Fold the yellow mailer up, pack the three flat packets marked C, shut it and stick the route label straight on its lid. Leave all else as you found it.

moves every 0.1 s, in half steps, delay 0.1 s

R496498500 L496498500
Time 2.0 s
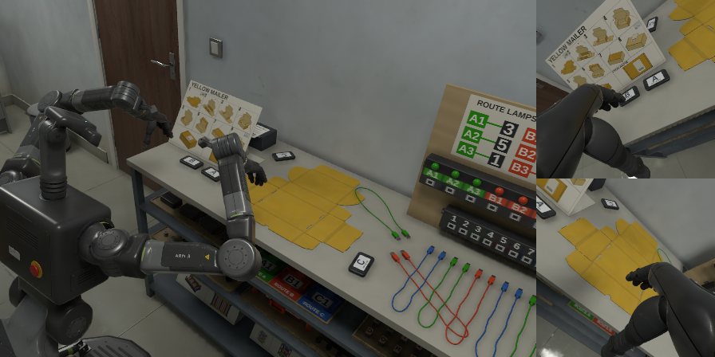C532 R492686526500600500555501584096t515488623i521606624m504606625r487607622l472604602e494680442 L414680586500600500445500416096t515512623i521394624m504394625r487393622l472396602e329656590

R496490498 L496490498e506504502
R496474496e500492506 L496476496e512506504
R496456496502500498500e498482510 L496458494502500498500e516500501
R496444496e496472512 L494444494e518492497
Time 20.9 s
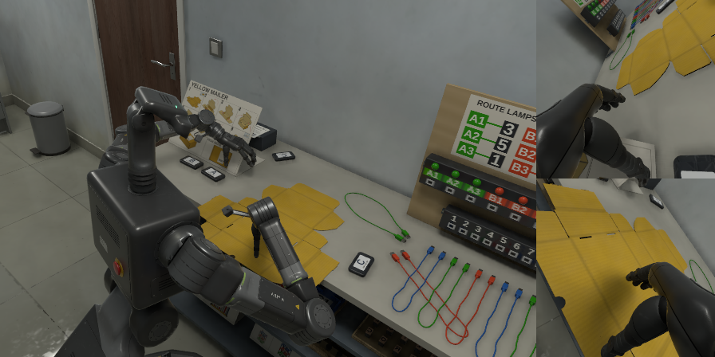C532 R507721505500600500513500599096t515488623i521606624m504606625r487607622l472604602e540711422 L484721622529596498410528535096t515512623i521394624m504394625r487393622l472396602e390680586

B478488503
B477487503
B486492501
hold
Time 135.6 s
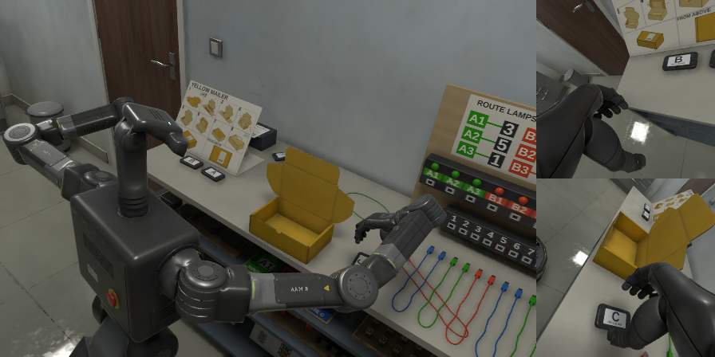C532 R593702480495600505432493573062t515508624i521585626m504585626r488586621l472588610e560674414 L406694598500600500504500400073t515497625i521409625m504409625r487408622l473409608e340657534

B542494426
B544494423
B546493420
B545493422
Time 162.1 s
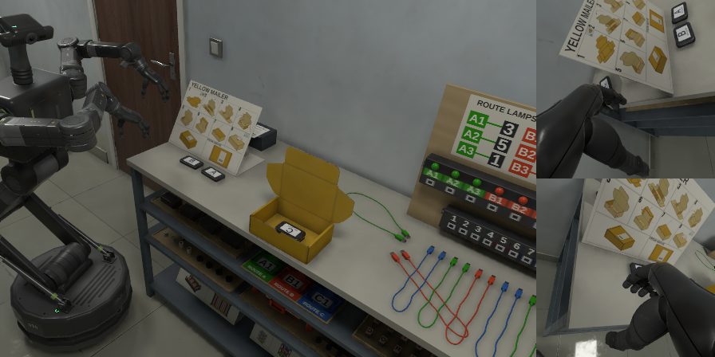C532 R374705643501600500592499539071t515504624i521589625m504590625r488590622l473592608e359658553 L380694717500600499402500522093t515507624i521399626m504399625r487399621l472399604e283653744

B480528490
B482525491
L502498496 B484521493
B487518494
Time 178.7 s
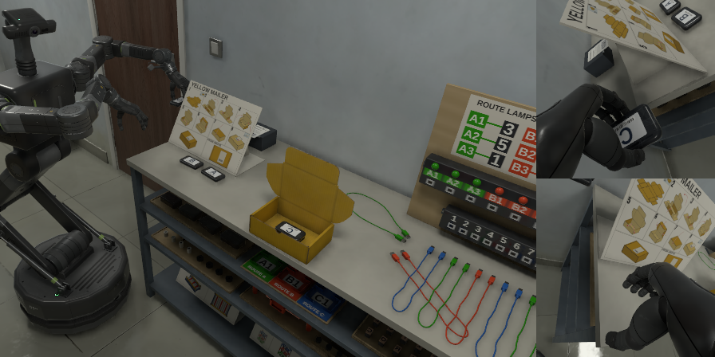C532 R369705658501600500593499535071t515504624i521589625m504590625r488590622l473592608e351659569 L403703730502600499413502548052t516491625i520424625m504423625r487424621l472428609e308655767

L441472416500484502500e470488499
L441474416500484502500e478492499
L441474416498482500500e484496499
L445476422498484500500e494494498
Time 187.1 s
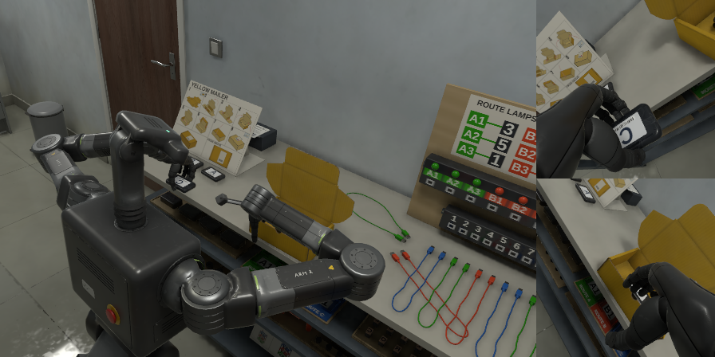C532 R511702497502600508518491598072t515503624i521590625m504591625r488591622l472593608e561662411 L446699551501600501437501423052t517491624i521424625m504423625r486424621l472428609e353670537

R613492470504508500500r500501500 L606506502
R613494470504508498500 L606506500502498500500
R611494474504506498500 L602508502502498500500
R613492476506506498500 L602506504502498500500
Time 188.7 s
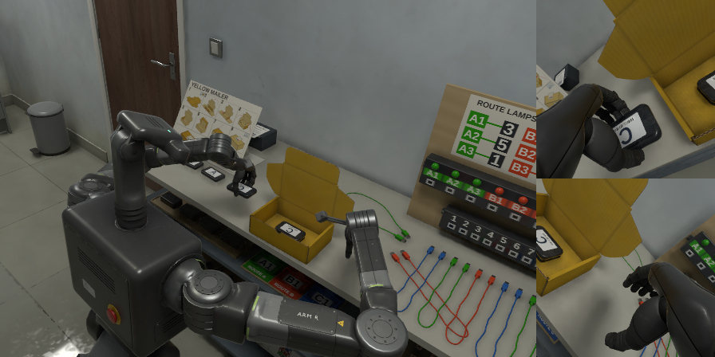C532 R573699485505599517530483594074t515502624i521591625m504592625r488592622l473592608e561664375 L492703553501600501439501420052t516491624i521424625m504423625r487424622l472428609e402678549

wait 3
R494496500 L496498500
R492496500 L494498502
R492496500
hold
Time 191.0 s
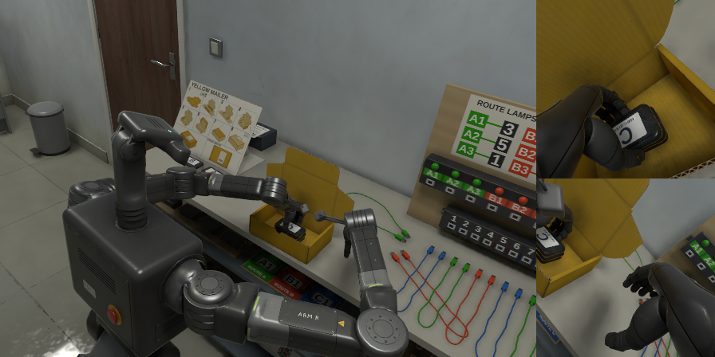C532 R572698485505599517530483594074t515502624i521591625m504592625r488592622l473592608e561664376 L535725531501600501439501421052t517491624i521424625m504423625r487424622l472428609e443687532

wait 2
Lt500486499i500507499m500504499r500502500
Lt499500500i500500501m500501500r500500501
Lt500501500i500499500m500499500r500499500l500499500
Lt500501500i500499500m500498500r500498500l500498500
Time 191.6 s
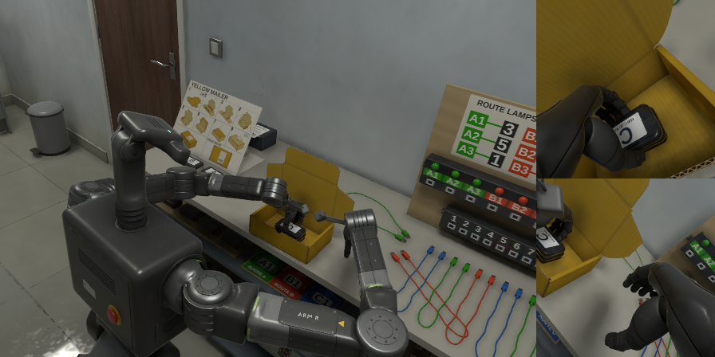C532 R572699485505599517530483594074t515502624i521591625m504592625r488592622l473592608e561664376 L535725531501600501439501421055t516493624i521423626m504423625r487423622l472428609e443687532

Lt500501500i500498500m500497500r500498499l500497500
Lt500502500i500497500m500497500r500497500l500496500
Lt500506500i500490500m500491500r500489500l500487500
Lt499504500i500489500m500490500r500489500l500483499
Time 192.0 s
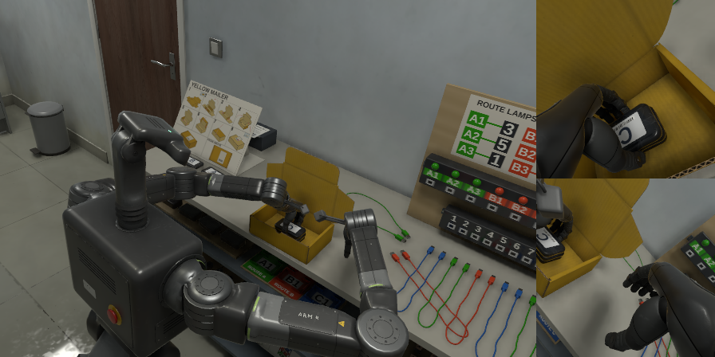C532 R572699485505599517530483594074t515502624i521591625m504592625r488592622l473592608e561664376 L535725531501600501439501421060t516495624i521420626m504419625r487420622l472424609e443687532

Lt499501500
hold
R488484512504500498500t500503500i500499500m500499500r500498500l500499500 L496486500500502500500t499498500
R473458533512502494500t500511500i499495500m500497500 L494466500500506502500e500476508
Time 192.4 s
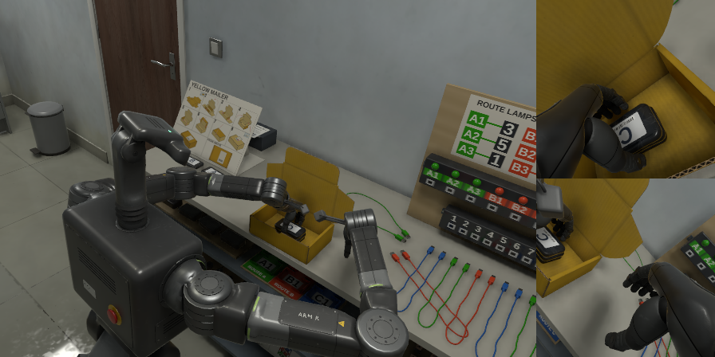C532 R572698485505598517530482594073t515503624i521591625m504592625r488591622l473591608e561664376 L535724531501600501438501421072t515497624i521410626m504410625r487410622l472408608e443687532

R460436550520504491500t500504500i500496500m500495500r500496500l500498501 L490458500498514502500
R454428558522504491500t500506500i500496500m500497500 L484470501498526504500
R456430558522504491500t500501500m500498500e506482542 L480486499498534504500
R458432556522506491500t500502500r500497500l500498500 L480490499498538504500
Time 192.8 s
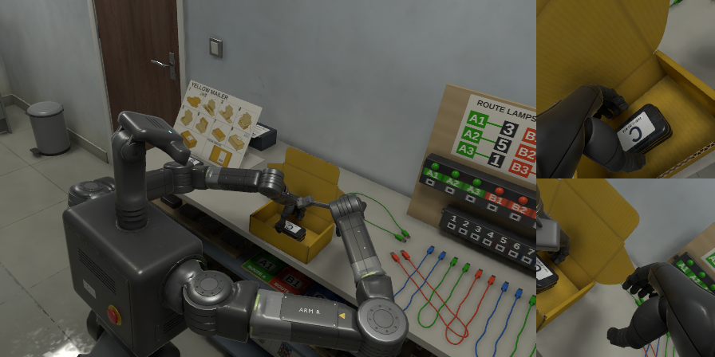C532 R564684497511594531531467589061t515510624i521586625m504587625r488588622l473589609e562661384 L532719531498600500427499432071t515496624i521410626m504410625r487410622l472408608e439683536

R458432554524506493500t500509499i500495500m500496500r500494500l500495500 L480490499496538506500
R456432556524504493500t500502500i500496500m500495500r500496500l500498500 L478492499496538506500
R458432556522504491500t500502500i500495500m500495500r500495500l499497500 L480490499496538504500
R458432558522504491500i500497500m500495500l500497500 L478492499496538504500
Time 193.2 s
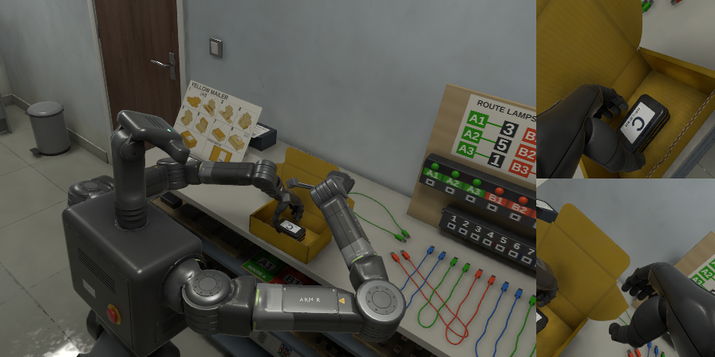C532 R556671509518588545532452582052t515514624i521581625m504582625r488582622l473585610e563659394 L529717530494600499411494454071t515496624i521410626m504410625r487410622l472408608e434682539

R464442563520504493500t500499500i500499500m500499500r500496500l500496500 L478490499496538506500
R477460573516504493500t500507500i500497500m500499500e495492570 L478490499498538506500
R493486580t500501500i500498500m500498500e491496574 L480490499498538506500
R507508588504500498500t500506500i500496500e487504577 L480492499496538506500
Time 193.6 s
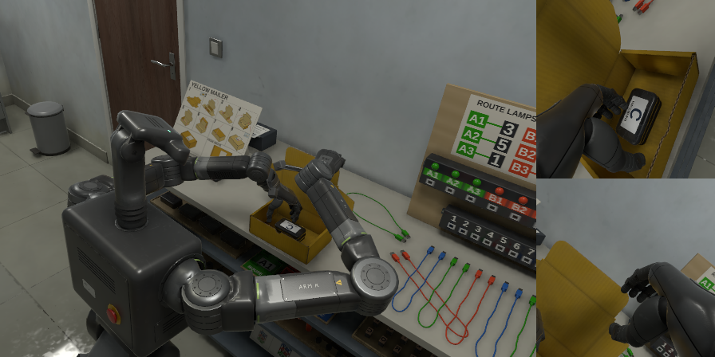C532 R552663521522582553531443576047t515517624i521578625m504580625r488579622l473581610e562658404 L525716530490600500403490477071t515496624i521410626m504410625r487410622l472408608e431682540

R519532581t500498500i500499500m500498500e487518567 L482494499496536504500
R527558569i500501500e490530548 L482500497496532504500
R524558543i500501500 L486514497498524504500
R513532518 L492530498500514502500
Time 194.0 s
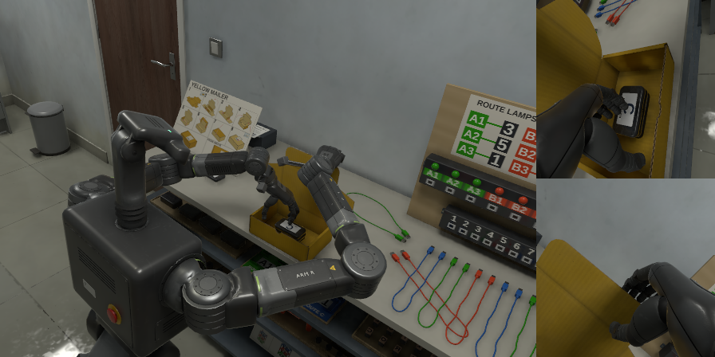C532 R557672538522582553531442576046t515516624i521578625m504578625r488578622l473581610e559662419 L521717530486599500401486502071t515496624i521410626m504410625r487410622l472408608e428682542

L496532498
L496520498
hold
hold
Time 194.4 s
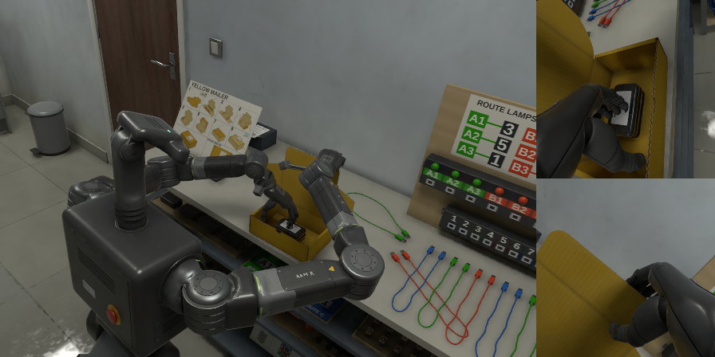C532 R557673538522581554531442575047t515516624i521578625m504578625r488578622l473581610e559662419 L521719530488599501401488505071t515496624i521410626m504410625r487410622l472408608e428684542

L496512500
hold
hold
L496512500500500506500
Lm500500501
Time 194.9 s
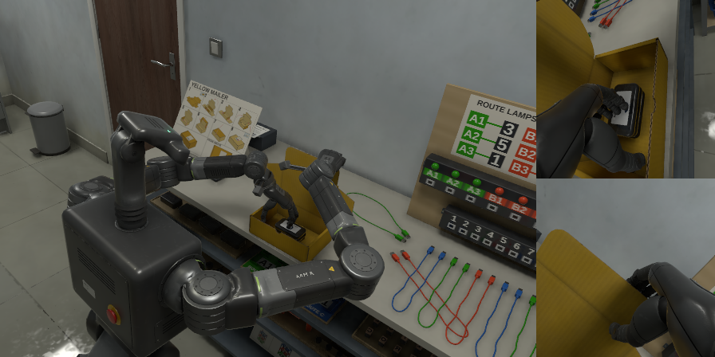C532 R557673538522581554531442575047t515516624i521578625m504578625r488578622l473581610e559663419 L521719530489599501401489505071t515496624i521411626m504410625r487410622l472408608e427684542

hold
R500498500 L494512498i501499500
hold
Li501499499
R498500500
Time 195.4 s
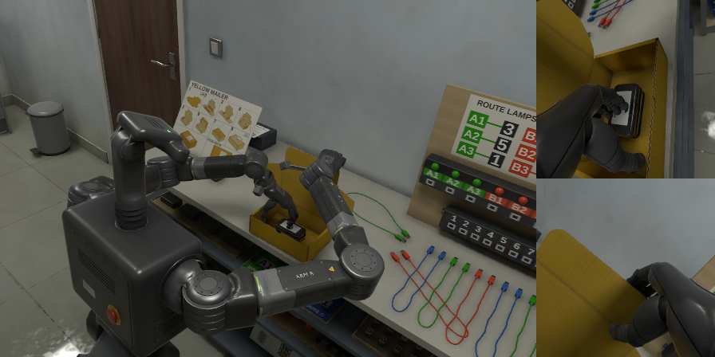C532 R557673538522581554531442575047t515516624i521578625m504578625r488578622l473581610e559663419 L521719530488599501401488505070t515496624i521411625m504411625r487410622l472408608e428684542

R502514504502502500500 Lm499499501
R506532510504502498500t500501500i500499500m500499500r500499500l500499500
R504532510512502494500 Li499500501
R502520502522502491500t500502500i500498500m500498500r500498500
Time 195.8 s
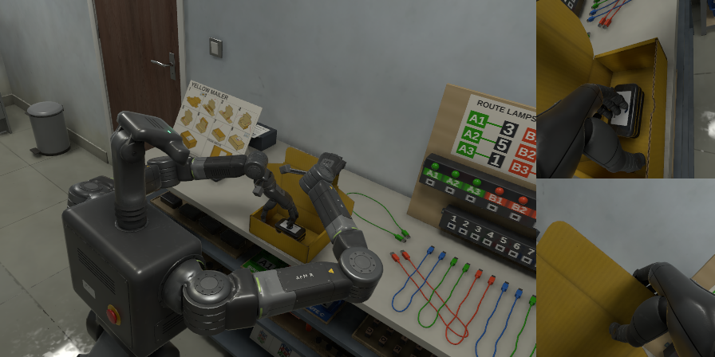C532 R558678540524579556531439573046t515516624i521577626m504577625r488578622l473580610e559667419 L521719530488599501401488505071t515496624i522410625m504411625r487410622l472408608e428684542

R498508494532502489500t500505500i500497500m500499500r500495500l500494500
R498504490536500487500t500512498i500494499m500498499r500495500
R498504488537500485500t501521496i500489498m500496499 Li500501500
R498504488539500484500t502519496e485582481 Lm501499501
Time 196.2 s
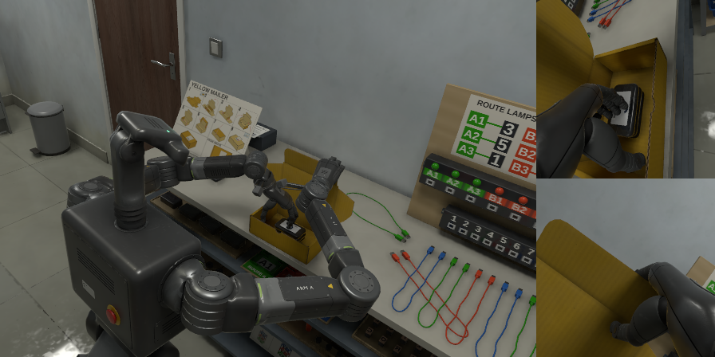C532 R558678539530562572525422557038t515521624i521573625m504575624r488573622l473574610e559681415 L521719530488599501401488505071t515496624i521410626m503411625r487410622l472408608e428684542

R500506490541502482500t501512498i499495500r500498500l500498500
R500506492541502482500t499499501i499500501m500500501r500497500l500497500 Lm501498501
R500508492539500484500t499499501 L496512500i499501500
R500510492539500484500t499501500i500499500e454594496
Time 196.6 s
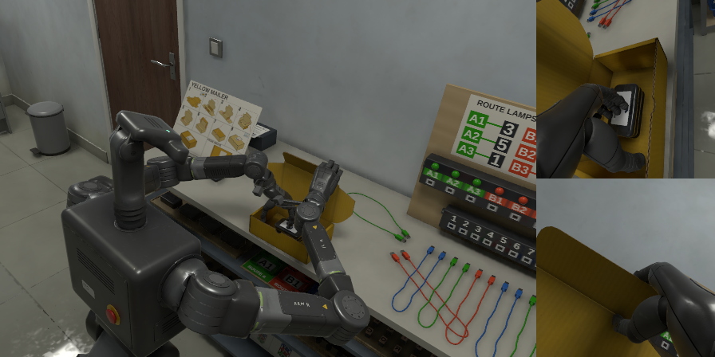C532 R557677538536540584517408536030t516527623i521571625m504573625r488570622l472572610e555693413 L521719530488599501401488505071t515496624i521410625m504411625r487410622l472408608e428684541

R500514492539502482500t499506499i500494500m500496500e448590502
R502514492539502482500t499507498i500493499r499497500l500497500e448578506
R502514492539502482500t499508498i500492499m500496499r499496500l500496500e458558510
R500514492537500485500t500507498i500493498m500497499
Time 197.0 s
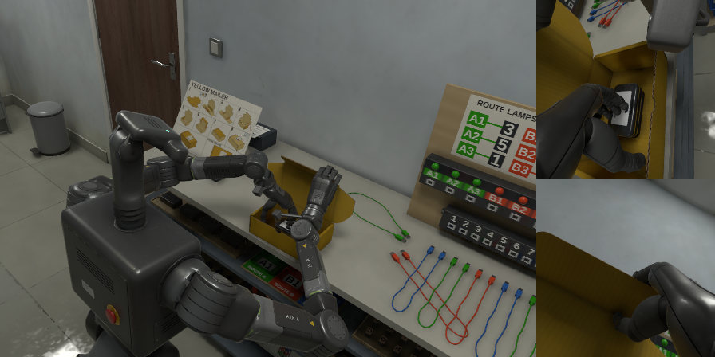C532 R557678536540509591505400508021t516532622i521569625m504569625r487567622l472569610e544713414 L521719530488599501401488505070t515496624i521411625m504411625r487410622l472408608e428684541

R498508494526498489500t500501500i500496500m500499500r501500500l500500499 Lm500497501
R498498496t499493502i500501501m500502501r500504500l500504500
R500490498t499484503i500508501m500507501r500510500l500510500
R500488498502500500500t499489502i500503500m500503500r500504500l500504500
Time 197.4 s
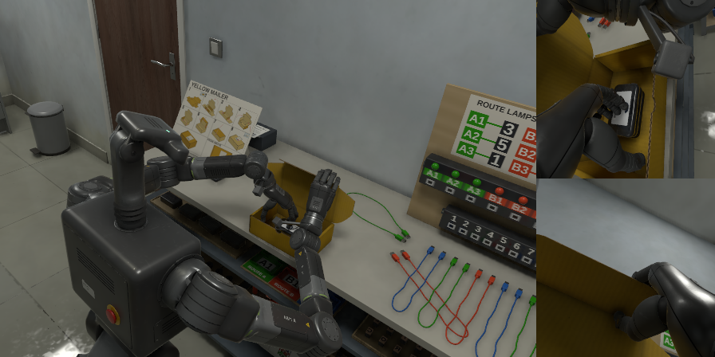C532 R556678535539498592500400497023t516531623i521569625m504569625r487569622l472571609e543714414 L521719530488599501401488505070t515496624i521411625m504411625r487410622l472408608e428684541

R500488498t499485501i500506500m500506500r500506500l500506500
R500488498t499491501i500501500m500501500r500501500l500501500 Li501500500
R500488498t499486500i499507500m500506500r500506500l500506500 Lm500496501
R500486498t500492500i499503500m500502500r500502500l500502500
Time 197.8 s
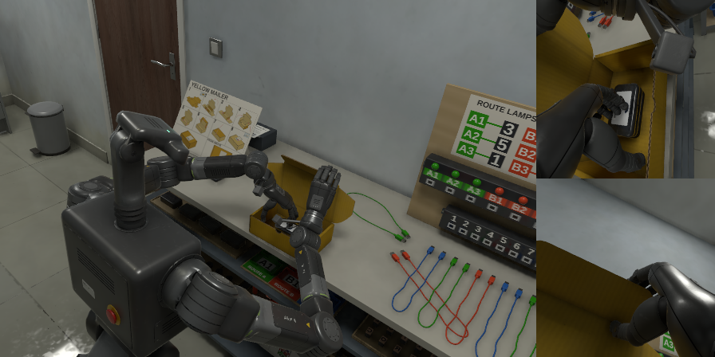C532 R556676535539497592501400497043t515518625i521576625m504575625r487575622l472577609e543714414 L521719530488599501401488505070t515496624i521411625m504411625r487410622l472408608e428684541

R498486498t500488499i499508499m500507500r500507500l500506500
R498488498t500493499i500504499m500503500r500504500l500504500
R496490498500502500500t500491499i500508500m500508500r500508500l500508500
R496492498t500500501i501503500m500505500r500505500
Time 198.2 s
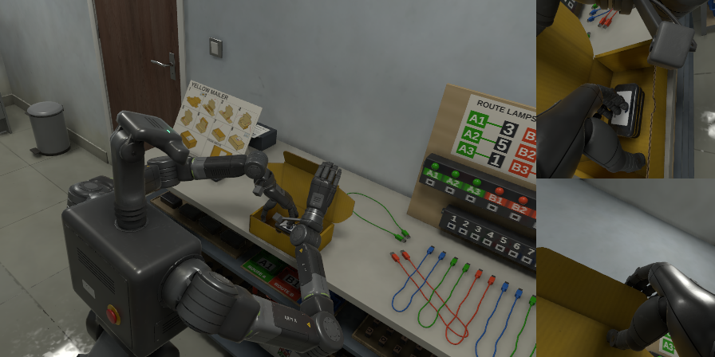C532 R556674535540497592500400497064t515505624i520585625m504582625r487583622l472586610e544713415 L521719530488599501401488505070t515496624i521411625m504411625r487410622l472408608e428684541

R492496498498502500500t500499501i501504501m500508500r500507500l501504499
R492498498496504502500m500505500l501503499 Lm500496501
R492500500496504502500t500497500i500504500m500506500r500506500l500506498
R492500500496504502500t500498500m500503500l499506498
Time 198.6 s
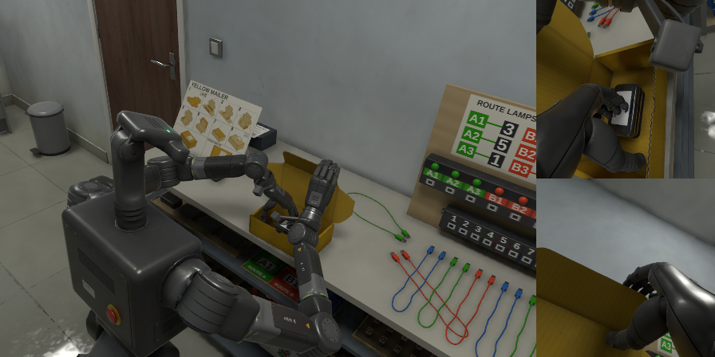C532 R555673534542499591501400499071t515504624i521590626m504589625r487589622l473589609e543714415 L521719530488599501401488505071t515496624i521410625m504411625r487410622l472408608e428684541

R494502500496504500500t500495500i500505500m500505500r500505500l499506498
R492502498496506500500t500498500i500502500m500502500r500502500l500502499 Lm499496501
R492504498496506502500t500495500i500505500m500505500r500505500l500504498 Li499500500
R492504498496504502500t500498500i500502500m500503500r500503500l500503499
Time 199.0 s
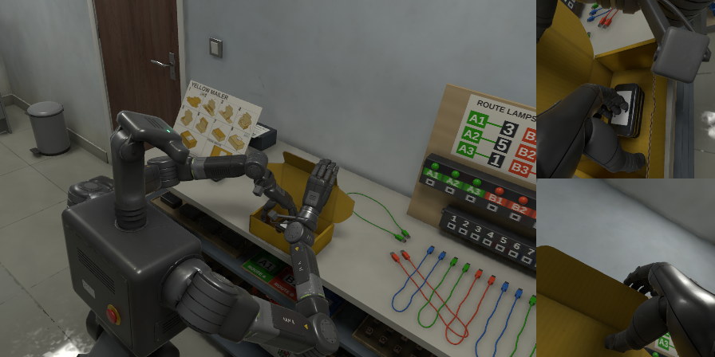C532 R554674534545502589502400501079t515499624i521594625m504594625r487594622l472594607e542716415 L521719530488599501401488505071t515496624i521410625m504410625r487410622l472408608e428684541

R494502500496504502500t500494500i500506500m500506500r500506500l499507497
R494500500496504500500t500498500i500502500m500502500r500502500l500504498 Lm500496501
R492502500496504500500t500495499i500505499m500506500r500506500l500505497
R492502498496506500500t500497500i500503500m500503500r500503500l500502499
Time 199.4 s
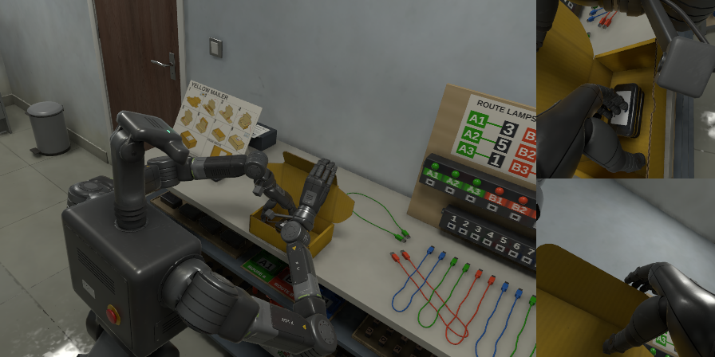C532 R553675534548505588503400504091t515494624i521600625m504600625r487601622l472600604e540717416 L521719530488599501401488505071t515496624i521410625m504410625r487410622l472408608e428684541

R492502500496506502500t500494499i500506499m500506500r500506499l500504498
R492502500496504502500
Rl500502499 Li501501500
R496500498498502500500
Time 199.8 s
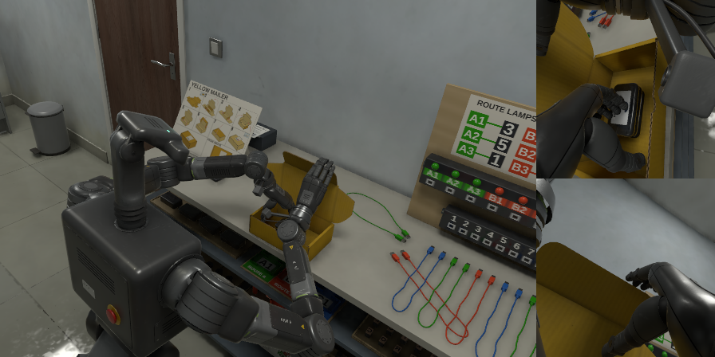C532 R552676535550508586504400507096t515489623i521605624m504606625r487606621l472604603e539718416 L521719530488599501401488505071t515496624i520410625m504410625r487410622l472408608e428684541

hold
R498498498500500500500
hold
Li500500501m500497502
R498504496
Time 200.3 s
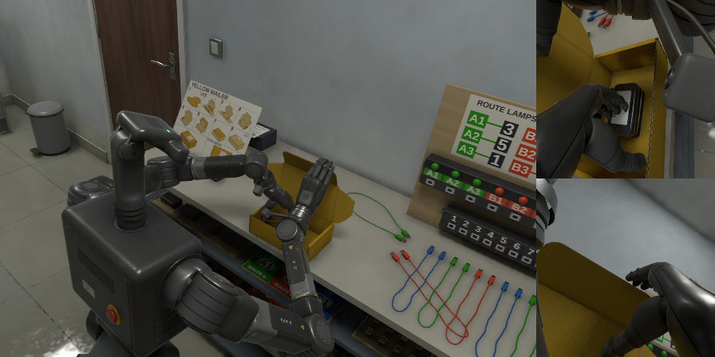C532 R552676534550509586505400507096t515488623i521606624m504606625r487606621l472604602e539718416 L521719530488599501401488505071t515496624i521411625m504410625r487410622l472408608e428684541

R492518488502500498500
R487532482504500496500
R487536482510502494500
R489538486516502491500 Li500499499
